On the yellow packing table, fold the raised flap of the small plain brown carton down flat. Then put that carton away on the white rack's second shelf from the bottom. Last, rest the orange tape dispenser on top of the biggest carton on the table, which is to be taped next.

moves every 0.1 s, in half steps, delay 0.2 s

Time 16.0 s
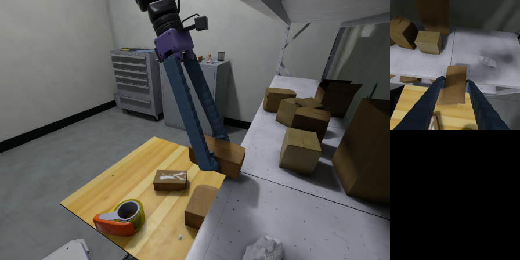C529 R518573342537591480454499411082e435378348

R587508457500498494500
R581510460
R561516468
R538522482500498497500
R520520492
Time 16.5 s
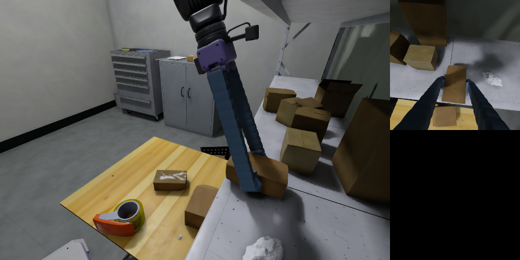C529 R541577330538590480455499411082e445388337

R506516497500498497500
R500508500
hold
hold
hold
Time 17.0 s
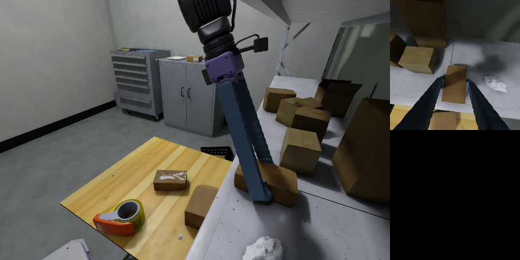C529 R545581328539590481456500410082e449394335

R499506499499500499511
hold
hold
R499494501
R497494500500500500514
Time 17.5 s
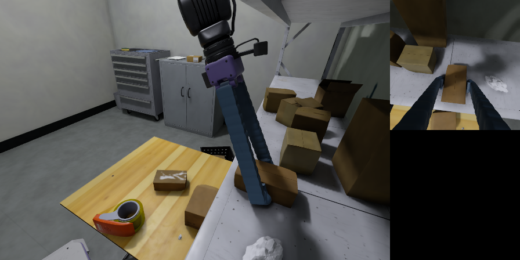C529 R545583328539590481456500410093e449394335

hold
hold
hold
hold
hold
R489488506
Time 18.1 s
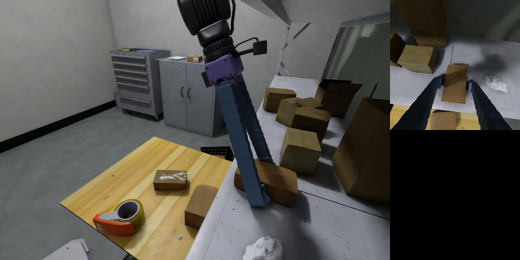C529 R545582328539590481456500410107e449394336

R473478512
R450468523
R432464530
R418470539
R405484543
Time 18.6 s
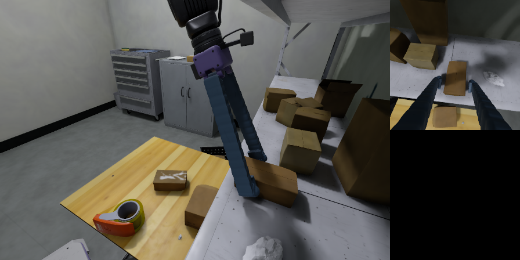C529 R537578332540590481456500410107e446389338

R401494544501502504500
R399500540504502507506
R398514530510502516500
R401530519517504523508
R421534508522506523500
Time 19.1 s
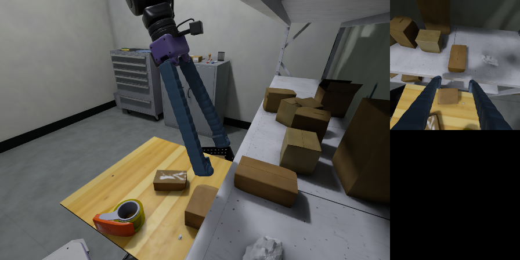C529 R514575343539590482456501410112e435379348

R434536501524506521500
R448530498522504517506
R466522497515502510500
R476516498511502506500
R477512500507502504500
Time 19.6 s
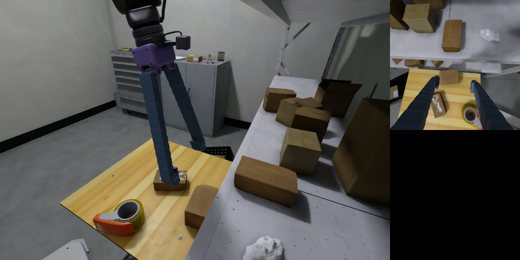C529 R494583346522598498451509413125e437377339

R482508498507502504500
R482508498507502504500
R479508498507502504500
R480508500506502503500
R484508498507502501500
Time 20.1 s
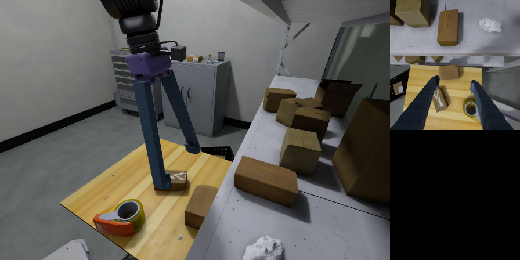C529 R489587346518598504449513415125e439379334

R484508498507502501500
R483508497507502501508
R473512501508502500500
R463520500511504500500
R460524500514504500500
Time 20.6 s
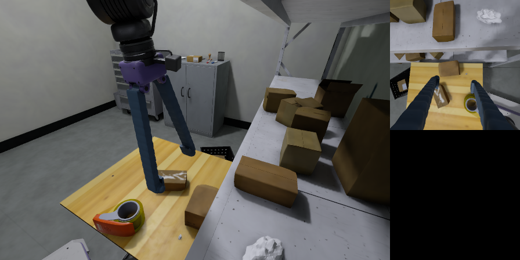C529 R485589347516598510447517417132e441380330

R459524498514504500500
R455524500513504502507
R448530501510504499500
R442534501507502496500
R438536499503500494508
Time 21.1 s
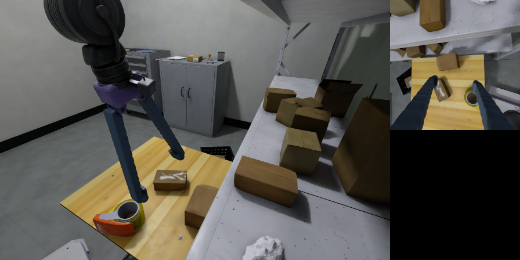C529 R475596346516597520444525421140e446386324

R435538499496496493500
R429542499490490490505
R432540499485484490500
R441536497479478490503
R448532498476474490500
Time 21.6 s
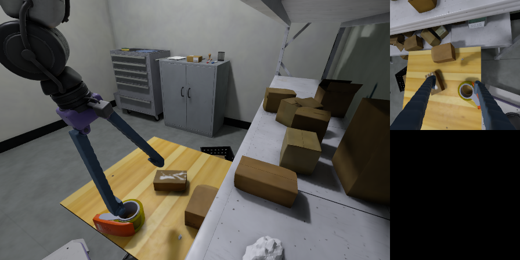C529 R457607347522595520448529419153e454400328

R451528498475474488500
R460522497477476491500
R470516498482480493504
R476512498483482494500
R480510500486484494500
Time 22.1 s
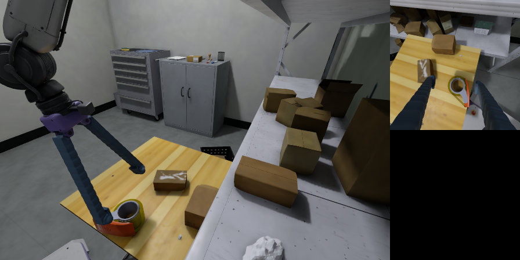C529 R443616346529595505473514405160e454416354

R486506500492490497500
hold
hold
hold
hold
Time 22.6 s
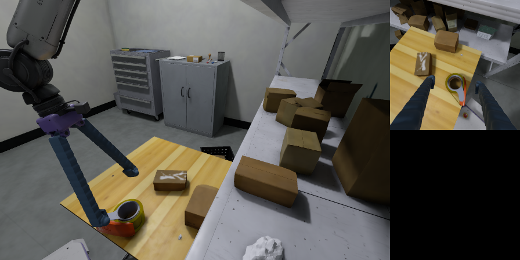C529 R439619346532595500483506402160e451423367

hold
R499508499
R499522499500498500500
R499544499500496500500
R500562497500494500494
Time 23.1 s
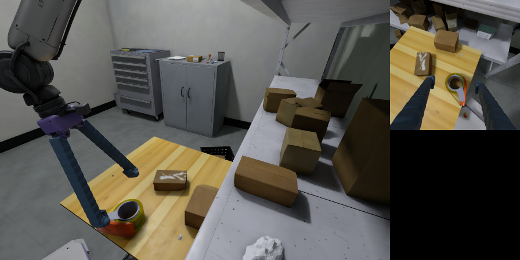C529 R439620346532595500483506402160e451424367

R506572497
R514574497500498500489
R518566499
R518554499501500499497
R514538500
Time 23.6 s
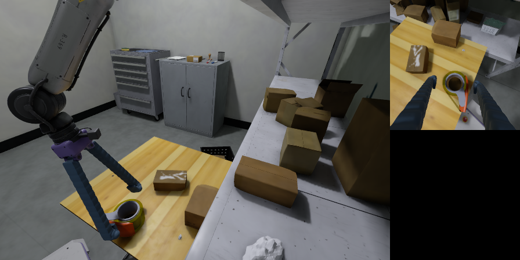C529 R441637345531595501486506401148e456443367

R508522500
R501510499
hold
hold
R499496501500500500479
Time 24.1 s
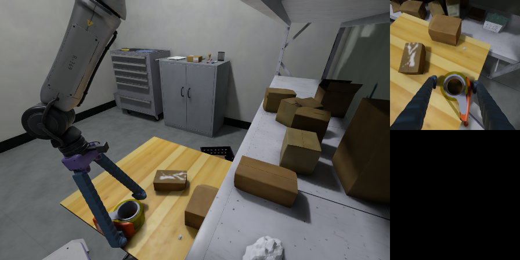C529 R444647345532595501486506401145e458452365

hold
hold
hold
R500496497500500500480
hold
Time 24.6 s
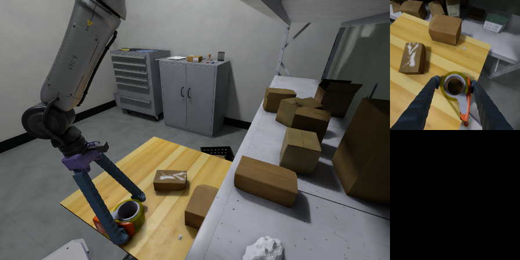C529 R444647346532595501486506401124e458452365

R500498500
hold
hold
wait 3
R500498500
hold
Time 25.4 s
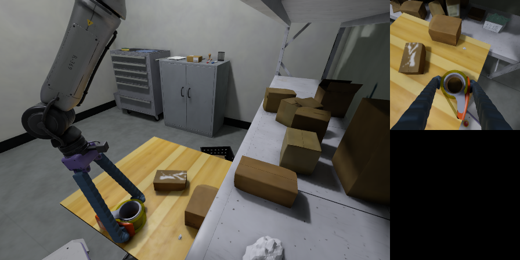C529 R444647345532595501486506401114e458452365

hold
R504482499
R508462500
R513432502499498501500
R520404503499496501500
R530394505500496500500
R542398506503496500500
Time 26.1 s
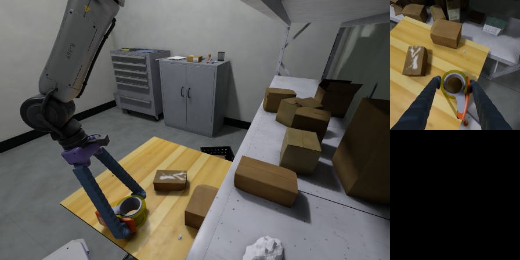C529 R446640346532595501487506401113e457443364

R568422512506496500500
R589448517508494500500
R604474518507490499500
R609490520507488499500
R609496522506486497500
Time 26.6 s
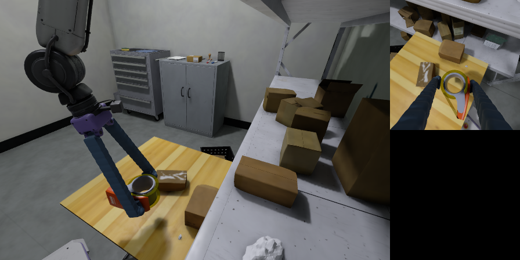C529 R461617349530595506491509401113e453412351

R607498521503484497500
R609500520500482494500
R607500518499480496500
R603498520496480496500
R596496518494480494500
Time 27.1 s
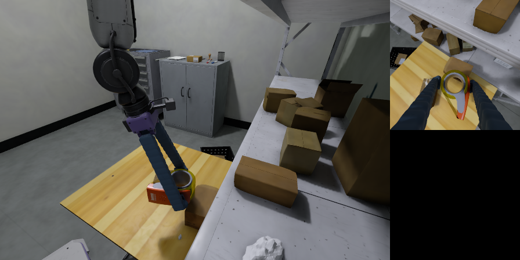C529 R492617355529595512506511401113e455409340

R572496514496484493500
R545496509497490494500
R518494504
R504494501
hold
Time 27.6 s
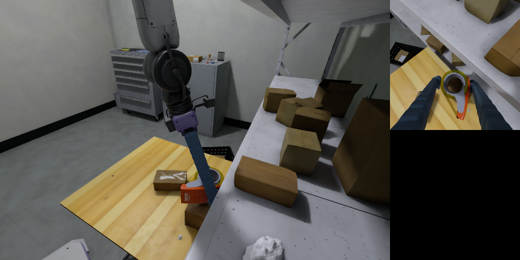C529 R514618359528595512521506403113e457413339

hold
hold
hold
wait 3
R496504499
R496516499
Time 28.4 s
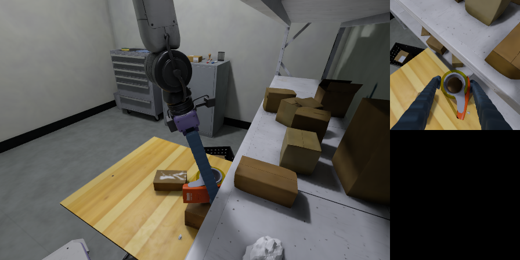C529 R515618359529595512522506403113e457413339

R496528499
R496532499
R494526497
R496514499
R497504500
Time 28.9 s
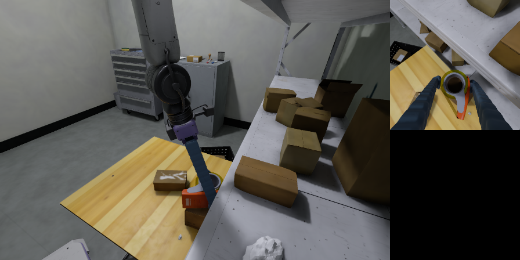C529 R514625359529595512522506403113e459419340

hold
hold
R499504499500500500511
hold
hold
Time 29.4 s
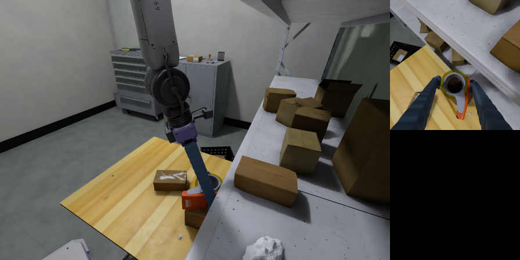C529 R514626359529595513522506403113e460420340

hold
R499494499500500500521
hold
hold
hold
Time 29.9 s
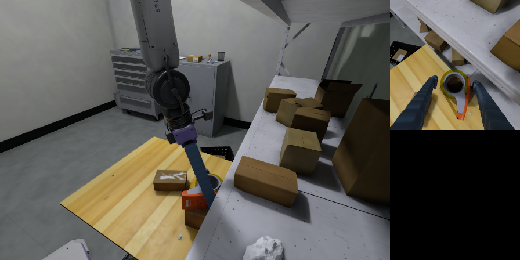C529 R514627359529595513522506403140e460421340

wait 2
R499492499
R494482497
R487462496
R480442491
R475424491
R468418493
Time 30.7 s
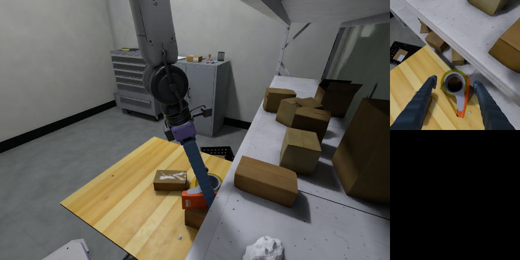C529 R513624359529595513522506403146e459417339

R463420494
R462426495
R467442498
R479460501
R487478501
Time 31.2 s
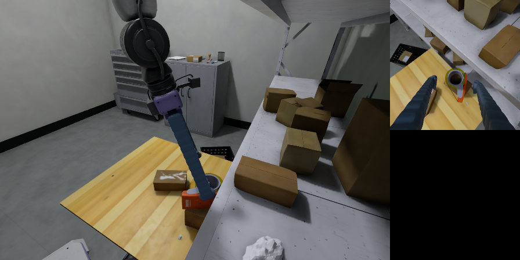C529 R506604357530594513522506403146e450397337

hold
hold
hold
hold
hold
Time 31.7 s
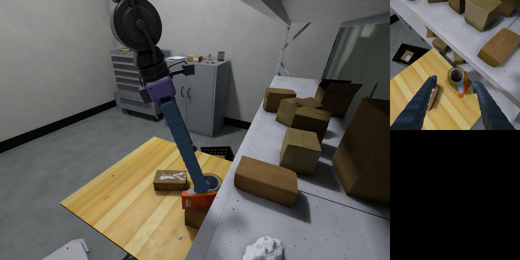C529 R501597357529595513522506403146e447391337

hold
hold
R499496499
hold
hold
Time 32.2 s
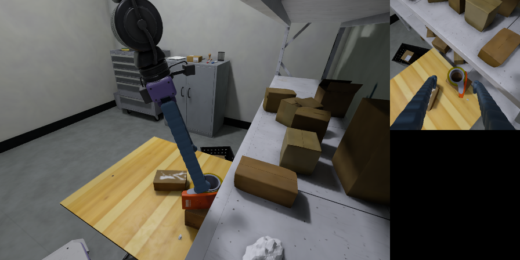C529 R502597357529595513522506403146e447391337

hold
hold
hold
hold
hold
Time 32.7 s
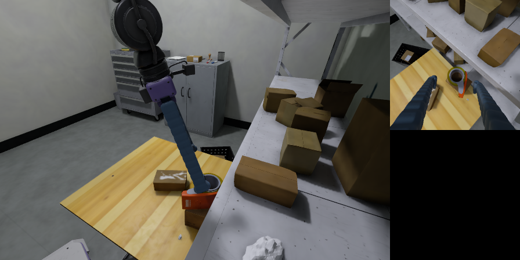C529 R502597357529595513522506403146e447391337

done
